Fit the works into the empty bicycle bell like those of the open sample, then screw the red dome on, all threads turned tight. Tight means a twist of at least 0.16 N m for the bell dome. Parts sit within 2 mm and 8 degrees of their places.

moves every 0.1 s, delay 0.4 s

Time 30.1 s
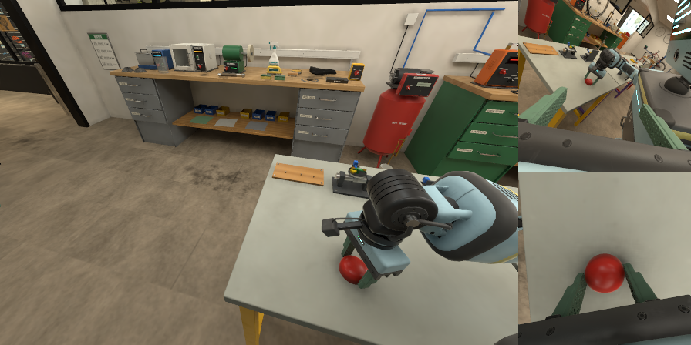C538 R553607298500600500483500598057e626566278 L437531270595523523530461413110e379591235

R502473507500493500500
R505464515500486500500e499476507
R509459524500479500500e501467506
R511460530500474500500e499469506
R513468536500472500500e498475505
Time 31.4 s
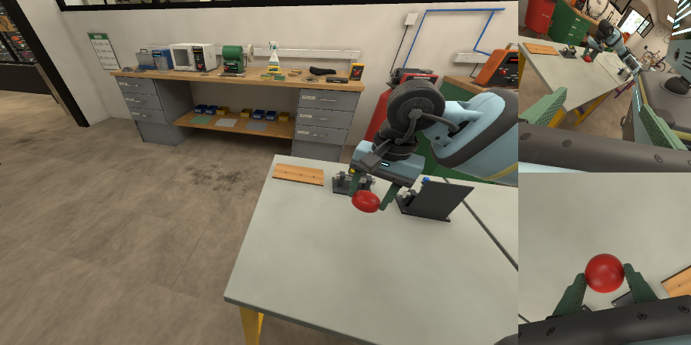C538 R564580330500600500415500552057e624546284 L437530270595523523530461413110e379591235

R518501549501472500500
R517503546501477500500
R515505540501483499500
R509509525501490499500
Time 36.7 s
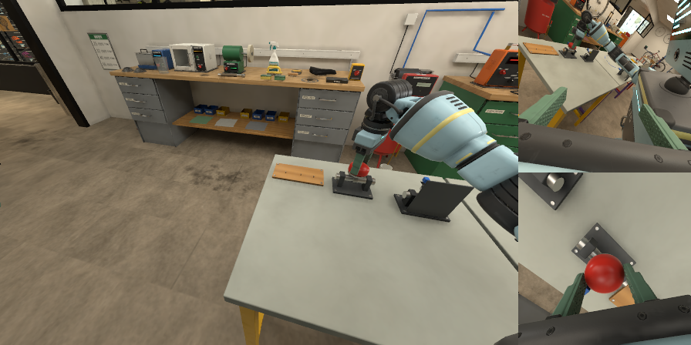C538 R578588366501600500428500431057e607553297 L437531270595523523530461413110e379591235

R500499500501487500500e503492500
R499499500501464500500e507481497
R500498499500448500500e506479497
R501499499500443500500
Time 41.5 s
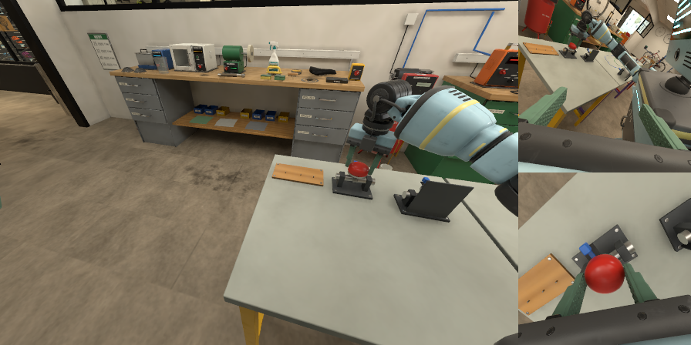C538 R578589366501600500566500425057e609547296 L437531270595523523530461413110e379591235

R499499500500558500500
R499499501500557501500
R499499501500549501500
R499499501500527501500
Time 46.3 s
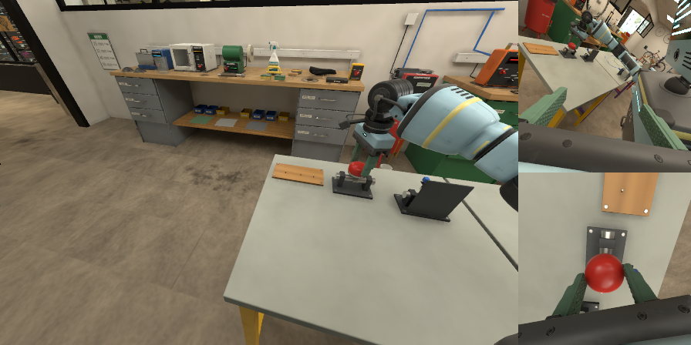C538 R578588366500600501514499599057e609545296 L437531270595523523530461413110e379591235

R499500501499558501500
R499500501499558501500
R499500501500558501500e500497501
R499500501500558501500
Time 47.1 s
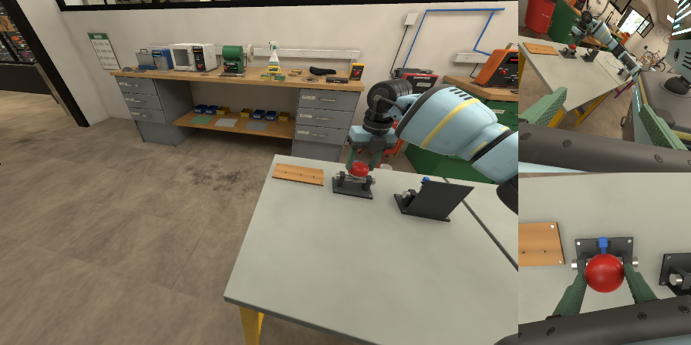C538 R578588366501600500596499473057e609546296 L437531270595523523530461413110e379591235

R500500501500558500500
R500500501500558500500
R500500501500557500500
R500500500499557500500
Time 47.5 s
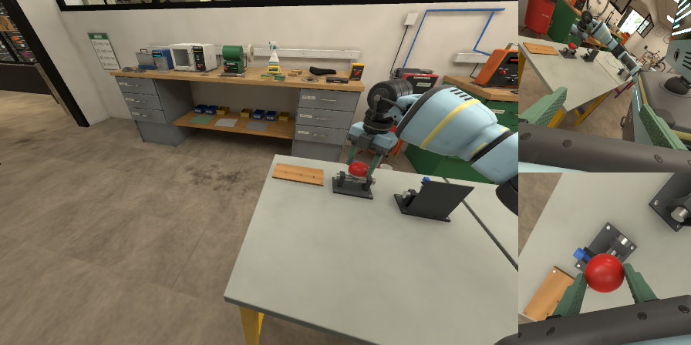C538 R578588366500600500543500409057e609547296 L437531270595523523530461413110e379591235

R500500500499557500500
R500500500499543500500
R500500500500520501500
R500500500500505501500
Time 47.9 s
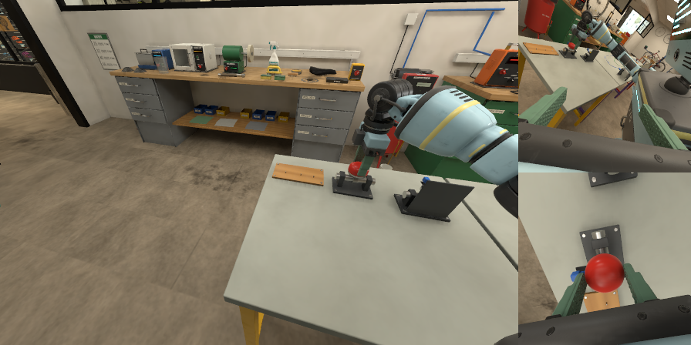C538 R578588366500600501459501409057e609548296 L437531270595523523530461413110e379591235

hold
R500500500499500500511
hold
hold
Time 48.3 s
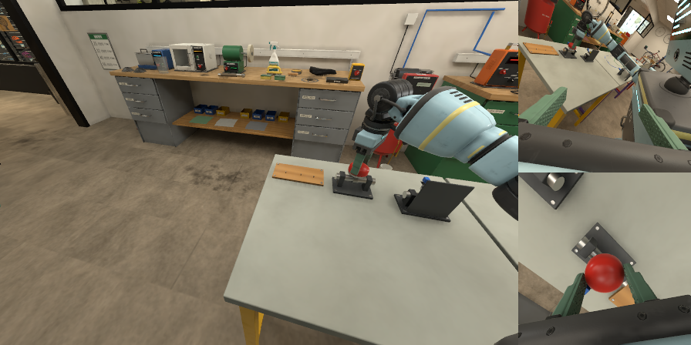C538 R578588366500600501428501431057e609548296 L437531270595523523530461413110e379591235

R500499500500485500500
R500498500500462500500
R500498500501447500500
R500499500501443500500
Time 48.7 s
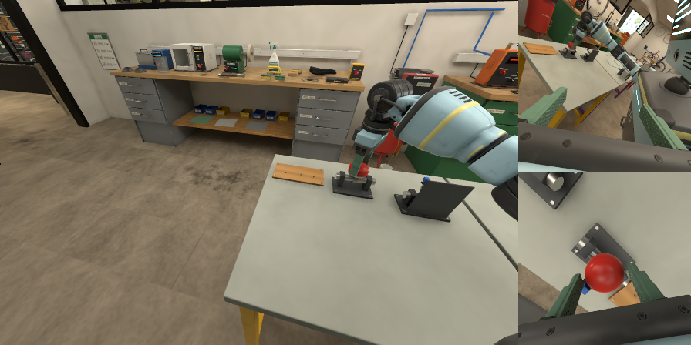C538 R578588366500600500428500431068e609548296 L437531270595523523530461413110e379591235

R500500500500442500500e500495500
R500500500500443500500
R499500500501443500500
R500501500501443500500
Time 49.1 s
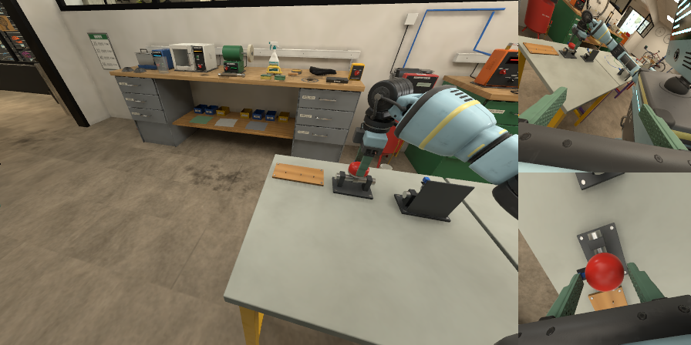C538 R578588366500600501488501401068e609548296 L437531270595523523530461413110e379591235

R500500500500442500500
R500500500500442500500
R500500500501443500500
R500500500501443500500
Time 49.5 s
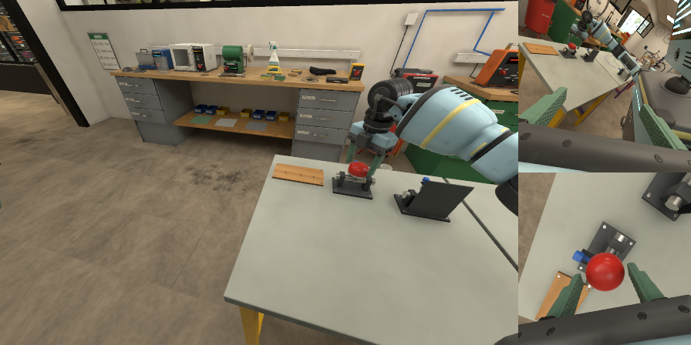C538 R578588366500600501566500425068e609547296 L437531270595523523530461413110e379591235

R500500500501443500500
R500500500501442500500
R500500500500442500500
R500500500500443500500
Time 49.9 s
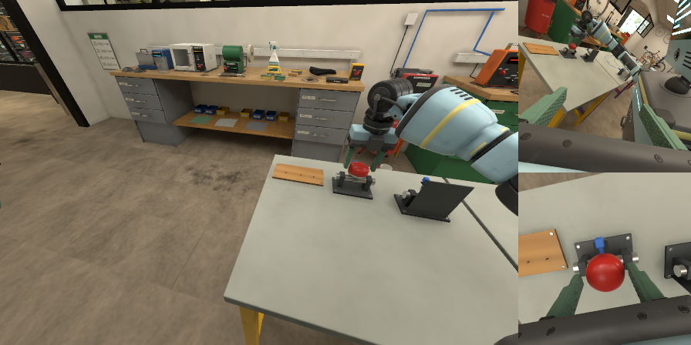C538 R578588366500600500600500501068e609546296 L437531270595523523530461413110e379591235

R500500500501442500500e501496500
R500500500501443500500
R500500500501442500500
R500500500500443500500
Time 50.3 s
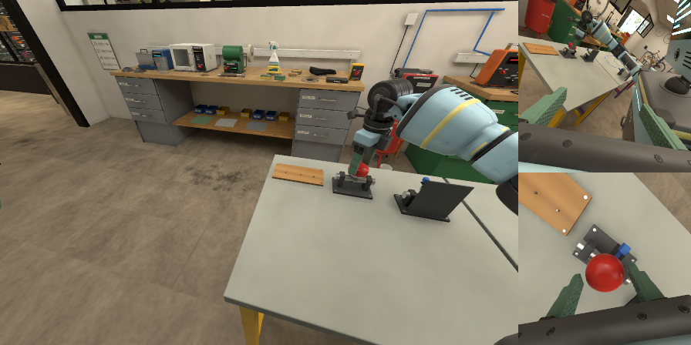C538 R578588366500600500564500577068e609546296 L437531270595523523530461413110e379591235

R500501500500443500500
R500501500501443500500
R500501500501442500500
R500501500500455500482
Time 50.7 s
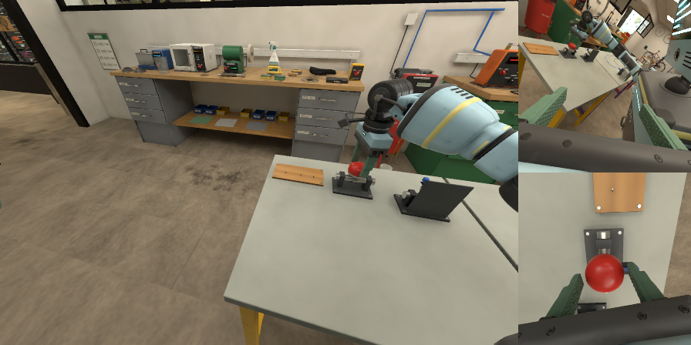C538 R578588366500600500485500599068e609545296 L437531270595523523530461413110e379591235

R500501500500478500500
hold
hold
R500500501500513500500
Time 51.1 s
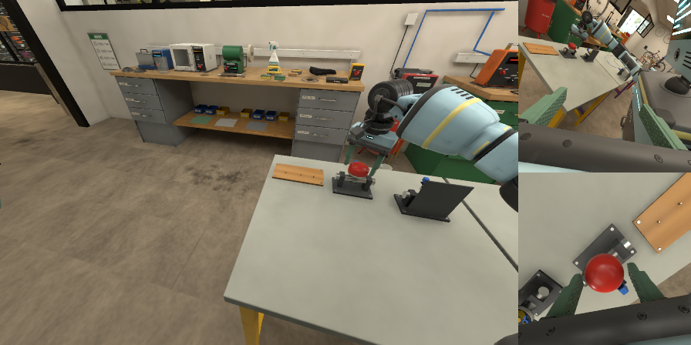C538 R578588366500600500419500559063e609545296 L437531270595523523530461413110e379591235

R500500501500536500493
R500500501500552500500
R500500501499557500500e500498499
R500500501499557500500
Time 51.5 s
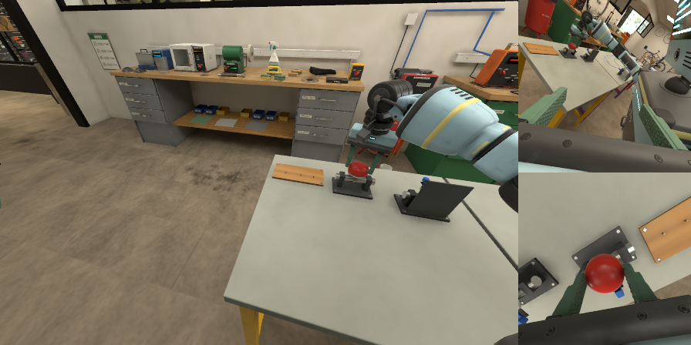C538 R578588366500600500420500560057e609546296 L437531270595523523530461413110e379591235

R500500500499558500500
R500500500499558500500
R500500500499558500500
R500500500499558500500
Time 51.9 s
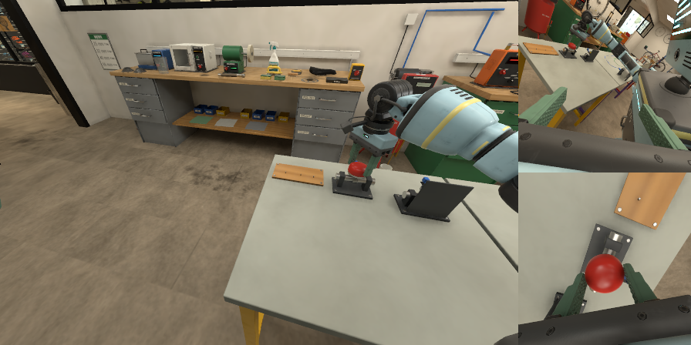C538 R578588366500600500488500599057e609545296 L437531270595523523530461413110e379591235

R500500500499557500500
R500500500499557501500
R500500500499558501500
R500500500500558501500
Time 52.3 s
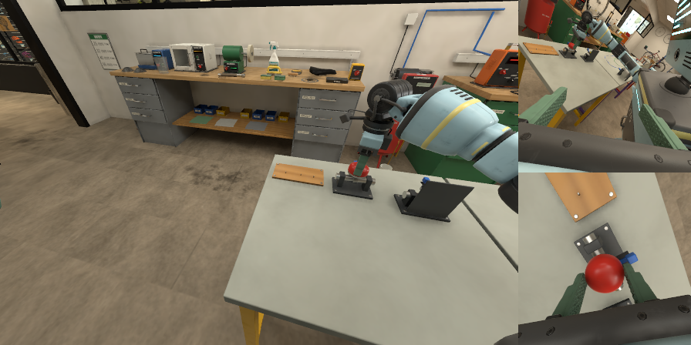C538 R578588366501600501567499574057e609546296 L437531270595523523530461413110e379591235

R499499500500557500500
R499499500499557501500e500498500
R499499500499558501500
R499499500500558500500
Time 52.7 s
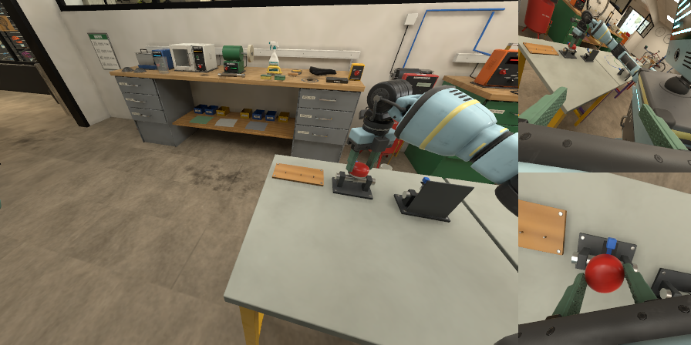C538 R578588366500600501600500497057e609547296 L437531270595523523530461413110e379591235

R499499500500557500500
R499499500499557500500
R499499500499558500500
R499499500499558500500
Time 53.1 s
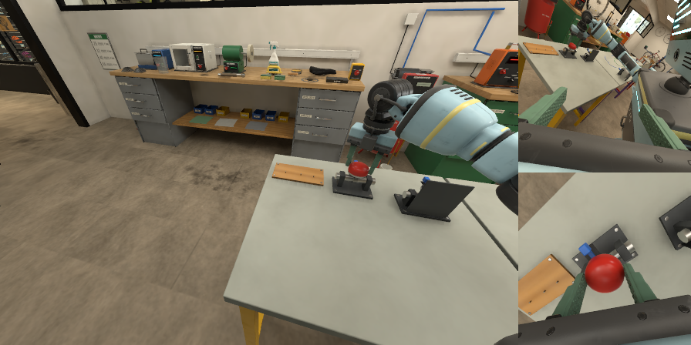C538 R578588366500600500564500423057e609546296 L437531270595523522530461413110e379591235

R499499500499558500500
R499499501499557501500
R499499501500547501500
R499499501500524501500
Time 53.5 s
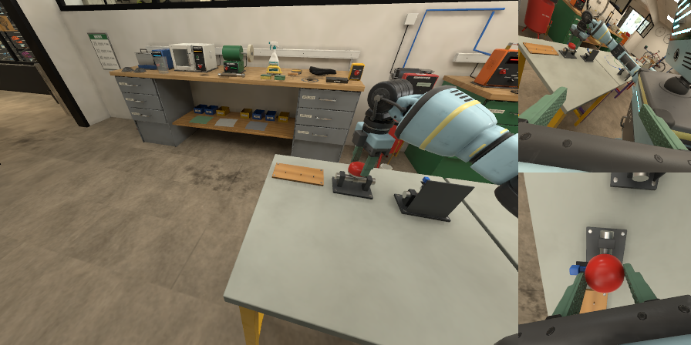C538 R578588366501600501484501401057e609547296 L437531270595523523530461413110e379591235

R499499501500507501500
hold
hold
R499499501500500500511
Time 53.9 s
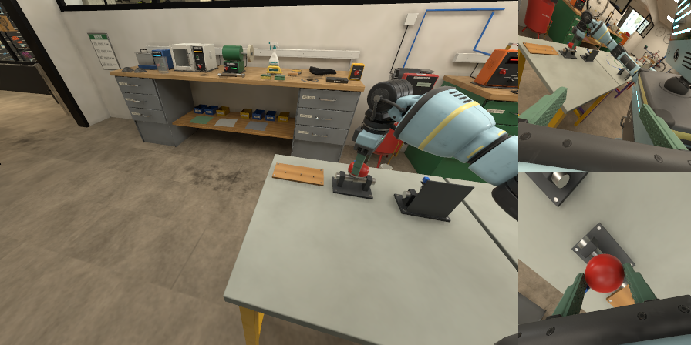C538 R578588366500600500428500430057e608548296 L437531270595523523530461413110e379591235

hold
hold
hold
R501500500500488501500
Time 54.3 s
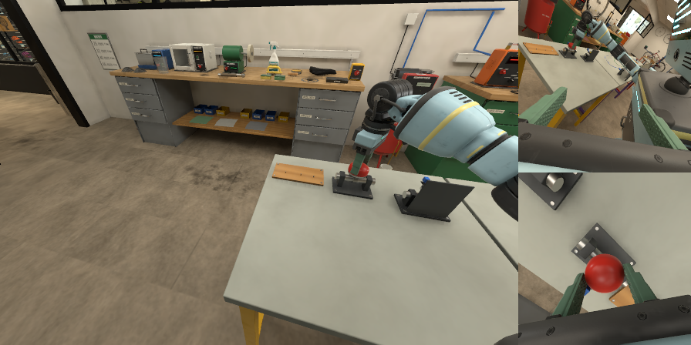C538 R578588366501600500427501431058e608548296 L437531270595523523530461413110e379591235

R501499500500466500500
R500499500501448500500e501495500
R500499500501442500500
R500499499501442500500
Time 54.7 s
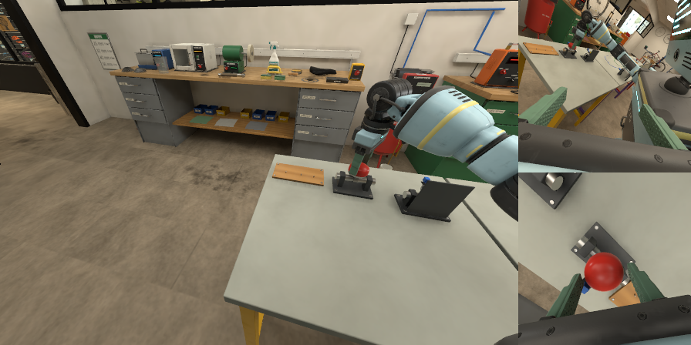C538 R578588366500600500432500427068e608548296 L437531270595523523530461413110e379591235

R500500499500442500500
R500500500500441500500
R500500501501441500500
R500500500501441500500
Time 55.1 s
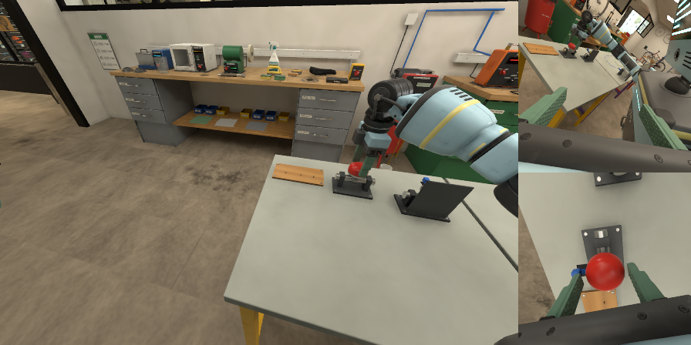C538 R578588366500600501506501400068e609547296 L437531270595523523530461413110e379591235

R500500500501441500500
R500500500501441500500
R500500500501441500500
R500500500500442500500
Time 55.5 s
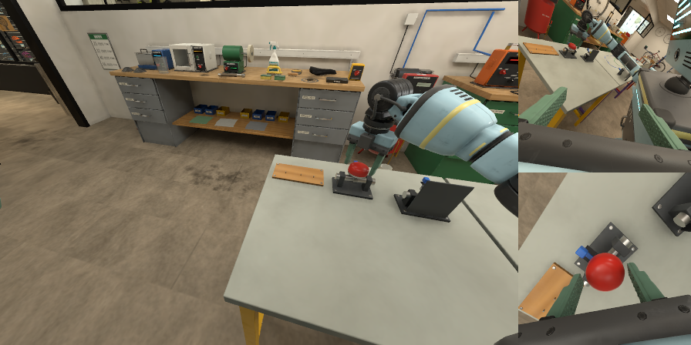C538 R578588366500600500581500441068e609547296 L437531270595523523530461413110e379591235

R500500500500441500500e500494500
R500500500501441500500
R500500500501442500500
R500500500501441500500
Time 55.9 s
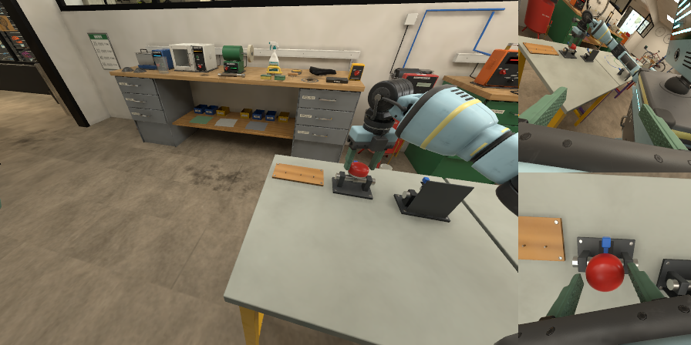C538 R578588366500600500597500524068e609547296 L437531270595523523530461413110e379591235

R500500500501441500500
R500500500500441500500
R500500500500442500500
R499500500501441500500
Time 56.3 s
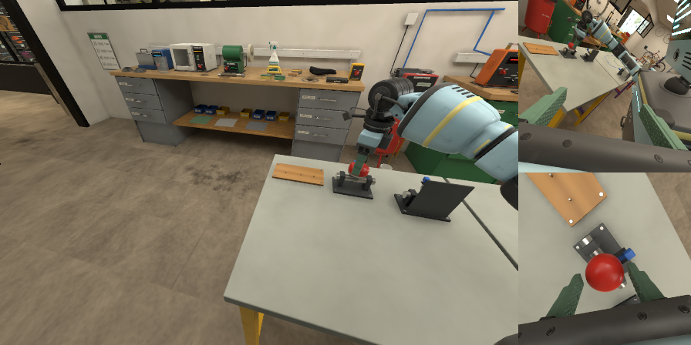C538 R578588366500600501544500590068e609545296 L437531270595523523530461413110e379591235

R500500500501441500500
R500500500501441500500
R500501500500441500500
R500502500500441500500
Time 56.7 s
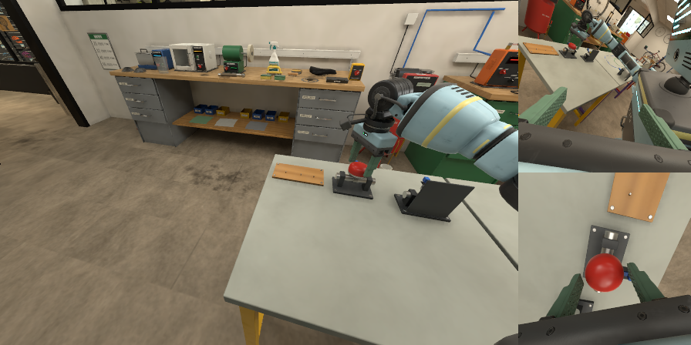C538 R578588366500600500460500592068e609545296 L437531270595523523530461413110e379591235

R500502500501441500500
R500501500501452500500
R500501500500476500500e500496500
R500501500500493500500
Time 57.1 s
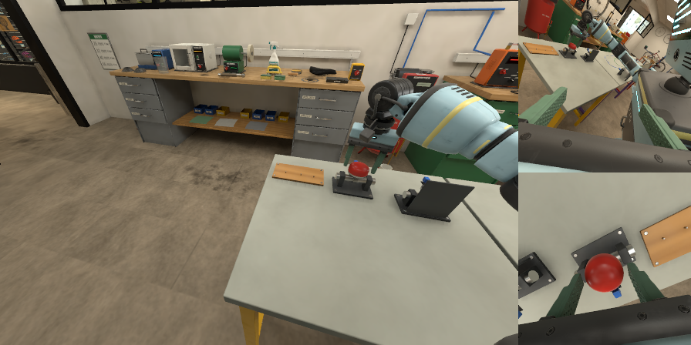C538 R578588366500600500404500528068e609545296 L437531270595523523530461413110e379591235

hold
hold
R500500500500500500476
hold
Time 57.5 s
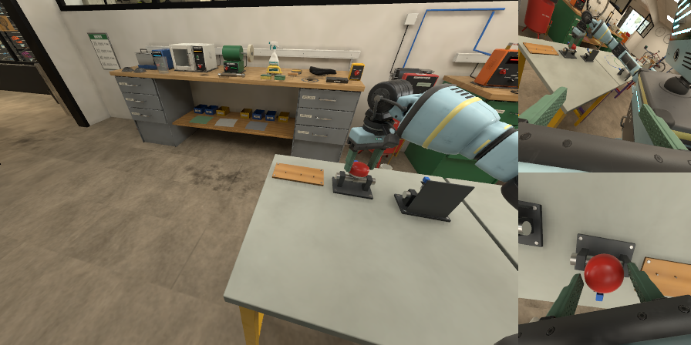C538 R578588366500600500401500484068e609544296 L437531270595523523530461413110e379591235

hold
hold
R500500500500512500500
R500500500499535500500
